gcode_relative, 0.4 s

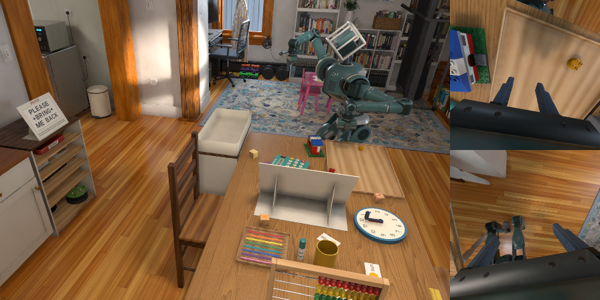R 320 -266 1054, 0 0 -100, 0 -100 0, 110. L 187 437 844, 0 0 -100, -96 29 0, 46. Base. Camera 1164 2108 1768, -13 -86 -49, -99 14 1

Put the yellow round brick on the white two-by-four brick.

T2 G91 G1 X-31.6 Y17.4 Z-21.9 A0.1 B-0.4 C-2.1 S45.8
